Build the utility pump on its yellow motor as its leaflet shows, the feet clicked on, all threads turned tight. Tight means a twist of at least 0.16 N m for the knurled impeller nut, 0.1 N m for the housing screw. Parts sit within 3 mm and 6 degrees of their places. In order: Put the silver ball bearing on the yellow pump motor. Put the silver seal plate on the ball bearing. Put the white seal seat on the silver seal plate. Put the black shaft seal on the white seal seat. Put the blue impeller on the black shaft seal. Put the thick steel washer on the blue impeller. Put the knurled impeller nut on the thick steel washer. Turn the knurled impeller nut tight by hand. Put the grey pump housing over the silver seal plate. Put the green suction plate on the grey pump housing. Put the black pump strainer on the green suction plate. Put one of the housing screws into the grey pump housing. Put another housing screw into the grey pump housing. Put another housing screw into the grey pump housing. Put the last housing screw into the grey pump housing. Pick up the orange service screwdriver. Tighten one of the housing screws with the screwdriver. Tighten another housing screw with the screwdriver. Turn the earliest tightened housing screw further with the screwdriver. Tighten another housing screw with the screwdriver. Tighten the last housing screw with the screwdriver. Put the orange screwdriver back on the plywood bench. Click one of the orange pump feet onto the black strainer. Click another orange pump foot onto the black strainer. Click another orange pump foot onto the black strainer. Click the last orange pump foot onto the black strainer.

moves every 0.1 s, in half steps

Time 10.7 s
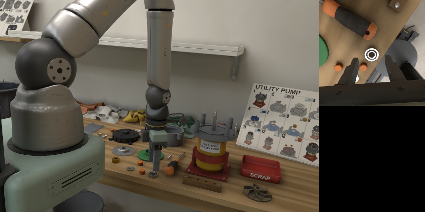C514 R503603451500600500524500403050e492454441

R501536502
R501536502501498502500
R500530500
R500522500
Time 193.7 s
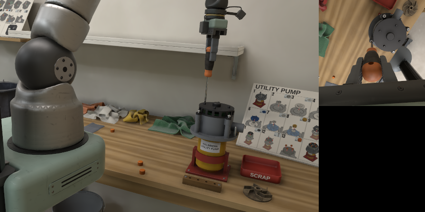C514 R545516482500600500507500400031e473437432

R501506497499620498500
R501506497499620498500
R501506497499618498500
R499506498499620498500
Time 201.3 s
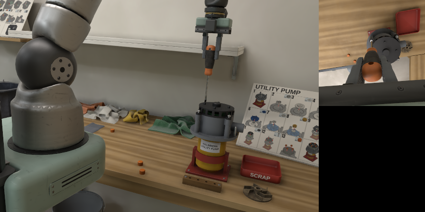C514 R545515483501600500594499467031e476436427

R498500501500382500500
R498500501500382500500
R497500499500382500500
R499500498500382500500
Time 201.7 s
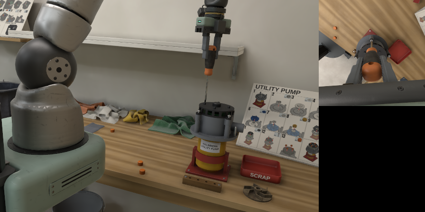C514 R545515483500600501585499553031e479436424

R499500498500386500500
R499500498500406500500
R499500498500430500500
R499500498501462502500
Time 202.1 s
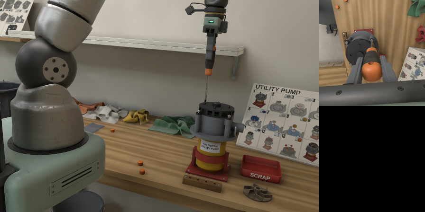C514 R545515482500600501529499596031e481436421

R500500500500486500500
R500500500500498500500
hold
R500500500
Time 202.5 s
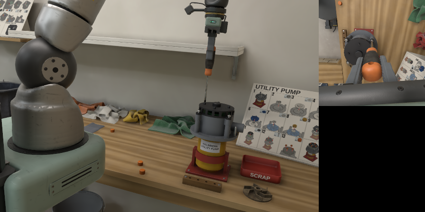C514 R545515482499600501524499597031e482436421

R500508500
R498514501500504500500
R498510501500528500500
R498504501500556500500e489500514
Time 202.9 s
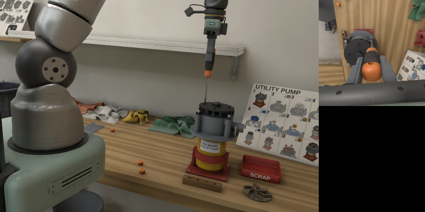C514 R545517482500600501532499595031e481436421

R501506502501584502500
R501506502499606503500
R502506504498618501500
R501506502500620500500
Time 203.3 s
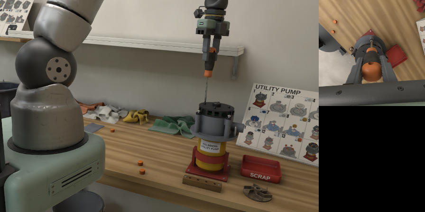C514 R545517483500600501588499548031e479436425

R503506501500620500500
R503506501500618500500
R503506501500620500500
R502506499500620500500
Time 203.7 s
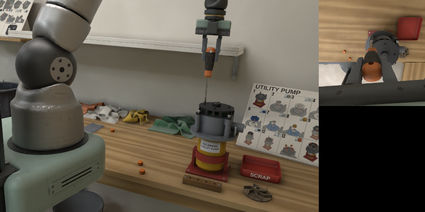C514 R545517483501600500592500462031e476436428

R502506499500620500500
R502506499500620500500
R502506499500618500500
R501506497500618500500
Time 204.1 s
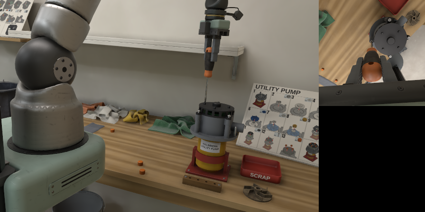C514 R546517482500600500529500404031e474437432

R501506497498620501500
R499506498498620501500
R499506498498620501500e481510528
R499506498497620499500
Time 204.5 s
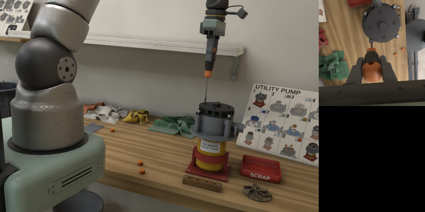C514 R546517482499600500443500418031e471439436

R497506499497620499500
R499506498498618501500
R499506498498620501500
R497506499498612501500
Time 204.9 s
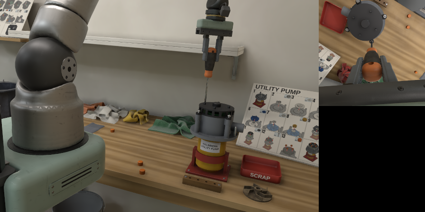C514 R545517482499600500400499493031e467441441

R497506499497570499500
hold
hold
R500506500498502501500
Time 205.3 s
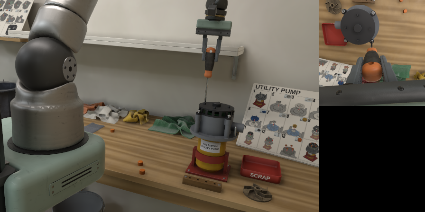C514 R545517482499600500403499523031e466441443

hold
hold
R499486498500498500500
R501466497500488500500
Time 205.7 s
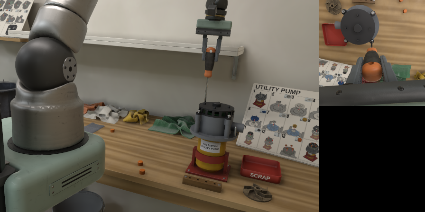C514 R545516482499600500403499523031e466441443

R503454489500454500500
R507458483501418502500
R510464477501400502500
R511472474502396499500
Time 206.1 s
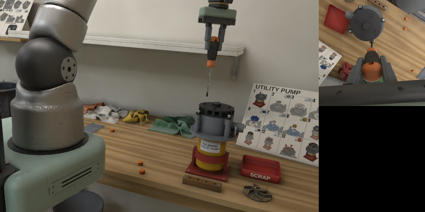C514 R546507478499600500404499471031e468438436

R511480474502396499500
R511484474501396502500
R513486473501396502500
R511488474502394499500
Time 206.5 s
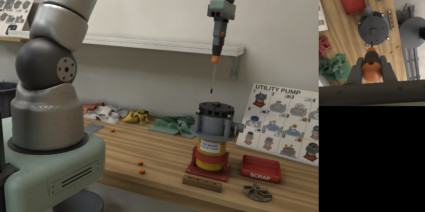C514 R549503473499600500454499411031e471435429

R510490475502394499500
R510492477500394500500
R512492476500396500500
R511490474502396499500
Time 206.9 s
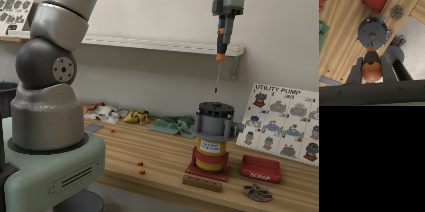C514 R551501467499600500531500405031e473434424

R510492472502394499500
R511494474500394500500
R512496476500396500500
R511500474502396499500
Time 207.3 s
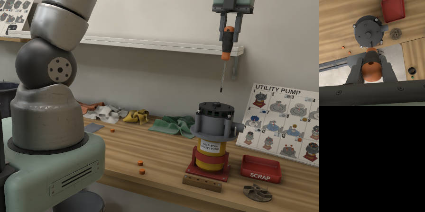C514 R554500462499600500590501456031e475432419

R512502471502394499500
R513504473502394499500
R512512476500394500500
R510518475500396500500
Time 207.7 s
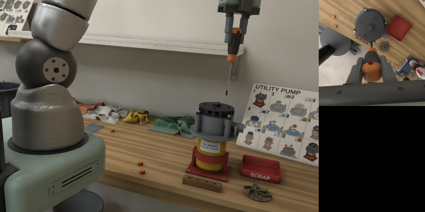C514 R556501456499600501594501534031e477432414

R509526478502396499500e504498491
R507530483502396499500
R504536491501406497500
R504536494501424497500
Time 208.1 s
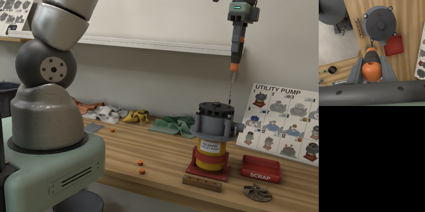C514 R558508452499600501545500589031e479432412

R500532496500454500500
R499528498500480500500
hold
R500504500500498500500
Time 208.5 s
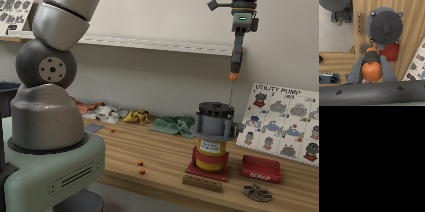C514 R558514451500600501524499597031e480432412

R500500500
hold
hold
R500504500
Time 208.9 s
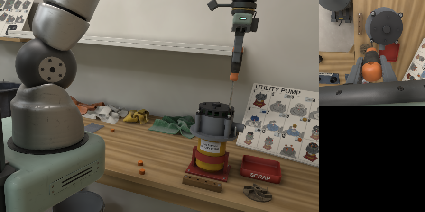C514 R558514451500600501524499597031e480432412

R502508499
R502512499
R500514500
R500510500
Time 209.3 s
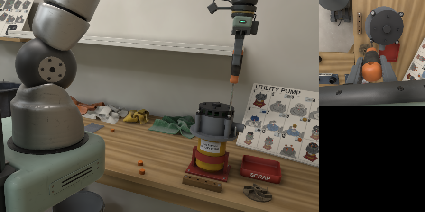C514 R558516451500600501524499597031e480432412

hold
hold
R500508500501548502500
R501508502501598502500
R500508504498616501500
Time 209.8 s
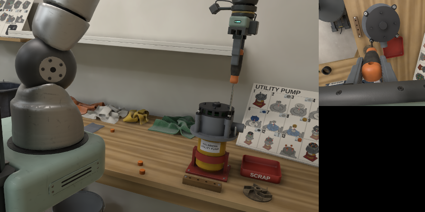C514 R558516451500600502556498583031e480432413

R502508504498618501500
R503508501501618502500
R502508499501618502500
R501508502500618500500
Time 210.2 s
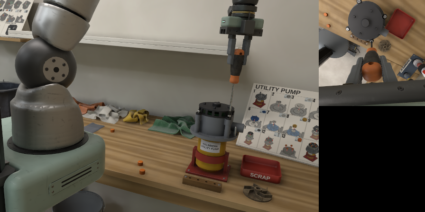C514 R559516451500600501600500509031e479433417

R501508502498618501500
R503508501498618501500
R502508499500620500500
R501508497500620500500
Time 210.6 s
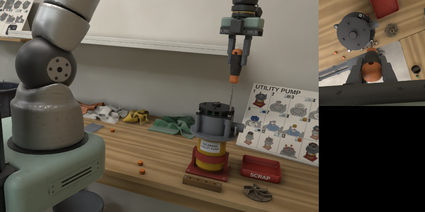C514 R559516452501600500570500429031e477434420

R501508497498618501500e492508529
R502508499498618501500e491510531
R499506498498618501500
R499506498498618501500
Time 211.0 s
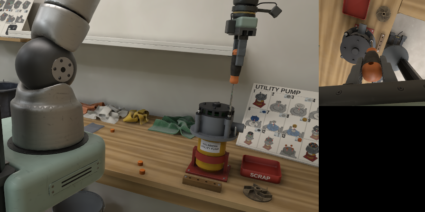C514 R559516451500600500489500401031e476435426

R499506498498618501500
R499506498498618501500
R498506496498620501500
R497506499498618501500
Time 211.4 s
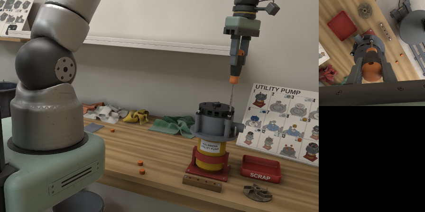C514 R559516451499600500416499446031e474437431

R497506499498618501500
R496506500498618501500e489518539
R496506500498620501500
R496506502496618502500
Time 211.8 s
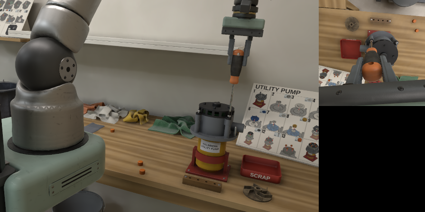C514 R559516451499600501405499531031e471440438

R498504501498610501500
R498496501498570501500
R498486501498518501500
R500486500498454501500
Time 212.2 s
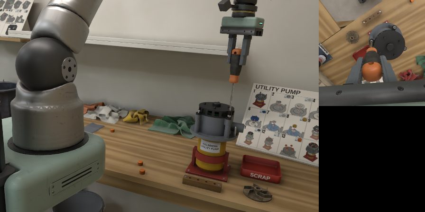C514 R558515451499600501432499573031e470442442

R502494499500406500500
R504498498503386501500
R502498499503384501500
R502500499502384499500
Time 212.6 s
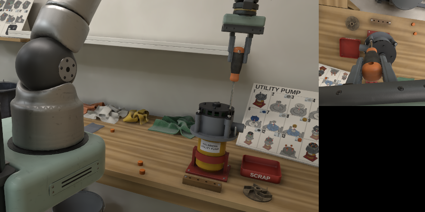C514 R559514451498600500400498504031e472438435

R501500502500382500500
R501500502500382500500
R501500502502382499500
R501500502502384499500
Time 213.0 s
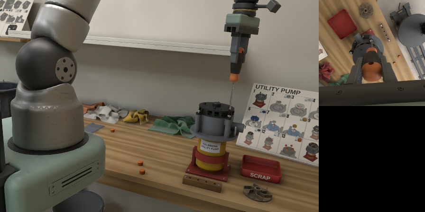C514 R559514451499600499435499424031e474436428

R501500502500384500500e505494484
R501500502500382500500
R501500502500382500500
R500500500500382500500
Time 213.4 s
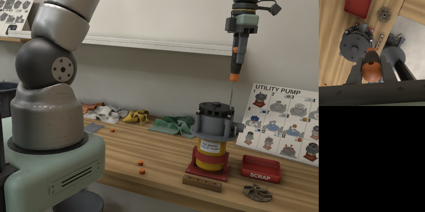C514 R559514451500600499518499402031e476434424

R499500503500382500500
R498500501502382499500
R498500501502384499500
R498500501500382500500
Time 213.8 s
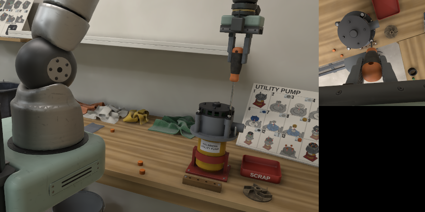C514 R559515451501600500582500443031e477433419

R498500501500382500500
R497500499500382500500
R497500499500386500500
R498500501500406500500
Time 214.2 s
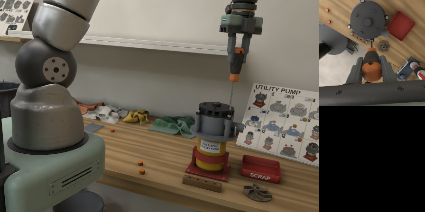C514 R559515452500600501593500538031e479433415

R500500500502430499500
R499500498502460499500
hold
hold
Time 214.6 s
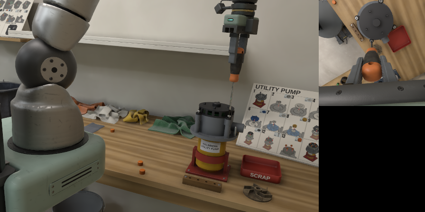C514 R558515451500600502575499566031e479432413

hold
R501508502498500501500
R501514502498504501500
R503510501500526500500
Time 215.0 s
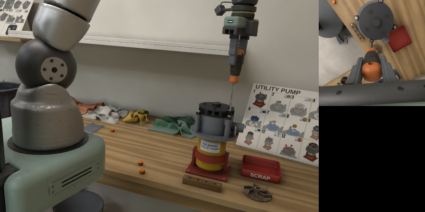C514 R559516452500600501576500565031e480433414

R500504500500554500500
R501504502499586498500
R503504501497608499500e490504523
R504504500500618500500
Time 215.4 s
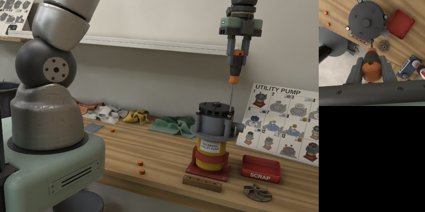C514 R559516452501600500599499512031e479433417

R504504500500618500500
R502506499499620498500
R502506499499620498500
R502506499497620499500
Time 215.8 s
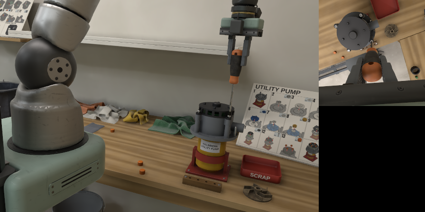C514 R559516452501600500572499430031e477434421

R504506498497620499500
R501506497499618498500
R500506496499618498500e490508530
R501506497497620499500
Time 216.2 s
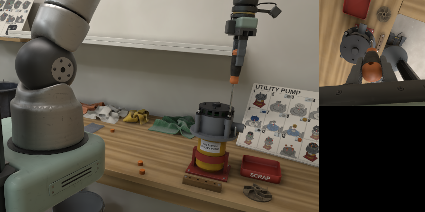C514 R559516451500600500491500400031e476435426

R501506497497620499500
R500506496497620499500
R498506496498620501500
R499506498497620499500
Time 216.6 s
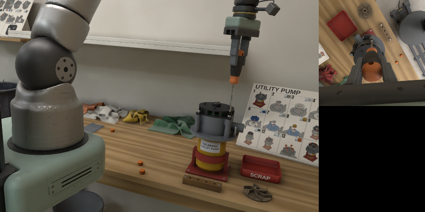C514 R559516451499600500416499445031e474437432

R497506499497620499500
R497506499497620499500
R497506499498618501500e490520541
R498506501498618501500
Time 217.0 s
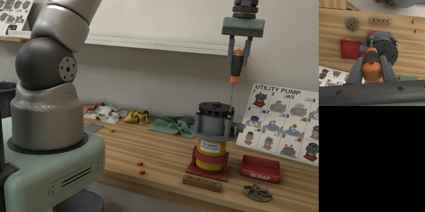C514 R559516451498600501405498531031e472440438

R498504501498612501500
R498494501497570499500
R498486501497518499500
R500486500500456500500
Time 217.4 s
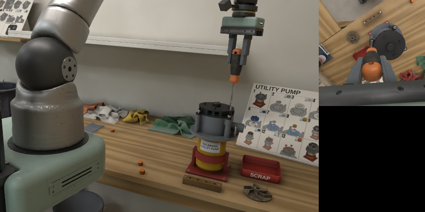C514 R559515451499600500432499573031e470443443

R502494499501406502500
R504498498501386502500
R502500499502384499500
R502500499502384499500
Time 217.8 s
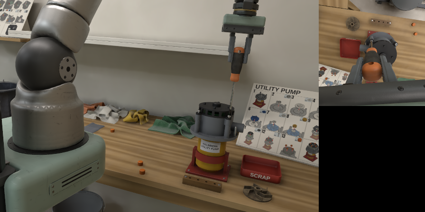C514 R559515451499600499400499504031e472439436

R502500499500382500500
R503500501500382500500
R501498502501382502500
R501500502501382502500
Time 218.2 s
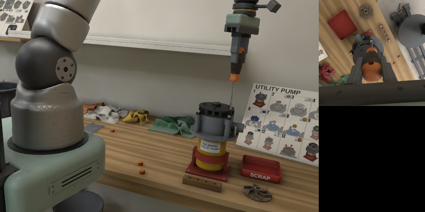C514 R559514451499600499435498424031e474436429

R502500504500382500500e506494481
R501500502500382500500
R498500501500384500500
R498500501500384500500
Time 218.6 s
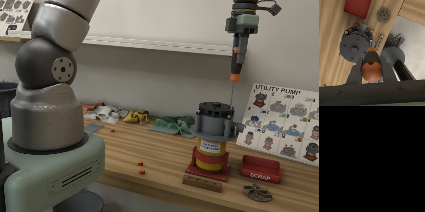C514 R560515451500600499518499402031e476435424

R499500503500382500500
R499500503501382502500
R498500501501382502500
R498500501500382500500
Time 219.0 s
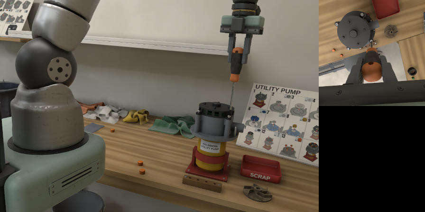C514 R559515452501600500588499452031e477434419

R498500501500382500500
R498500501500382500500
R497500499500386500500
R497500499500406500500
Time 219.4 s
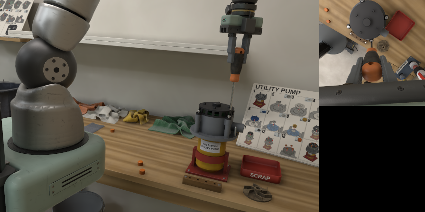C514 R559515452501600500593499538031e479433415

R499500498501430502500
R500500500501460502500
hold
hold
